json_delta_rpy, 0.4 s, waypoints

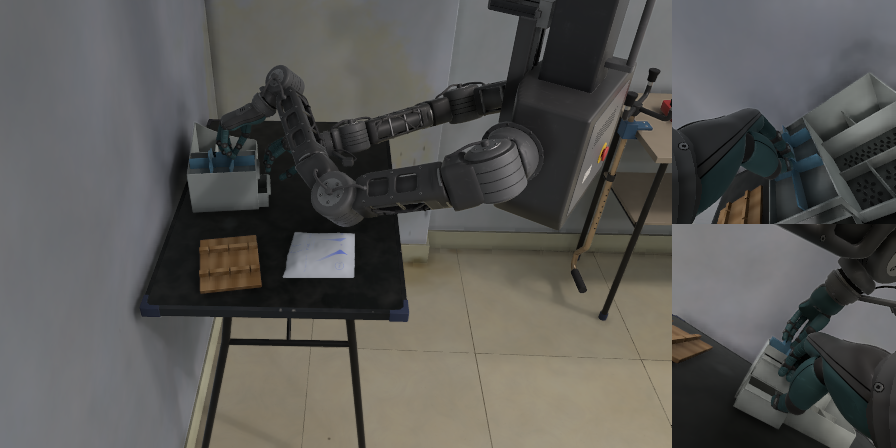R 624 204 861, 46 45 -77, 60 48 64, 29, tips 15 25 125, 21 69 125, 4 69 125, -12 70 122. L 708 270 926, 9 16 -98, -68 -71 -18, 0, tips 15 -42 124, 23 -52 126, 4 -56 126, -13 -48 121. Base. Camera -271 1228 1737, 45 -65 -61, -82 -58 2

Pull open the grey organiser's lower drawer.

{"right": {"position": {"x": 7.9, "y": 6.2, "z": -20.0}, "rotation": {"roll": -0.4, "pitch": -0.2, "yaw": 0.5}, "grip": 0.31, "thumb": {"thumb_x": 0.0, "thumb_y": -0.6, "thumb_z": 0.1}, "index": {"index_x": 0.0, "index_y": 0.3, "index_z": 0.1}, "middle": {"middle_x": 0.0, "middle_y": 0.2, "middle_z": 0.1}, "ring": {"ring_x": 0.0, "ring_y": 0.6, "ring_z": 0.1}}, "left": {"position": {"x": -1.7, "y": 0.2, "z": -6.0}, "rotation": {"roll": -0.1, "pitch": 0.4, "yaw": 0.2}, "thumb": {"thumb_x": 7.0, "thumb_y": -19.0, "thumb_z": -8.0}, "index": {"index_x": -2.5, "index_y": 12.6, "index_z": -5.8}, "middle": {"middle_x": 1.0, "middle_y": 10.0, "middle_z": -5.0}, "ring": {"ring_x": 0.0, "ring_y": 0.4, "ring_z": 0.0}}, "base": {"forward": -0.2, "left": 0.2, "turn_left": 0.0}}
